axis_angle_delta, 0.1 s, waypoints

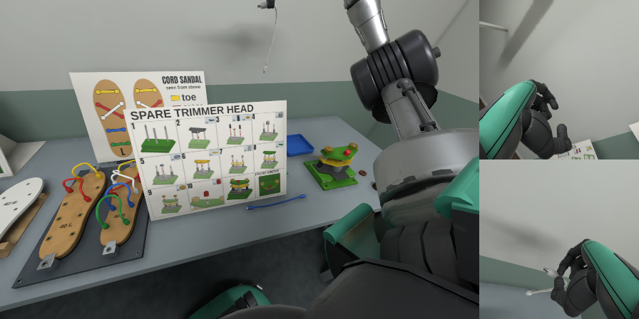R 596 -412 451, 18 -18 -97, 78 -57 26, 0, tips 17 37 106, 19 53 108, 7 45 63, -11 44 55, -22 42 51. L 476 231 586, 76 0 -66, -66 0 -76, 15, tips 17 -25 107, 17 -68 108, 7 -43 75, -10 -40 66, -21 -39 60. Base. Head -30 38. Camera 126 -44 456, 60 -40 -70, -50 -86 6

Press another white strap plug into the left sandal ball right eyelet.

right position: 2.9 7.0 2.7; rotation: -0.41 -0.02 0.91 11.0; thumb: 0.2 1.0 -0.5; index: 0.2 -0.9 -0.5; middle: 0.0 0.0 0.0; ring: 0.0 0.0 0.0; little: 0.0 0.0 0.0
left position: 0.0 0.0 0.0; rotation: 0.87 -0.08 -0.48 0.4; gripper: 1.5; thumb: 0.0 0.0 0.0; index: 0.0 0.0 0.0; middle: 0.0 0.0 0.0; ring: 0.0 0.0 -0.1; little: 0.0 0.0 0.0
base: 0.0 -0.1 0.0
head: 0.2 -0.3
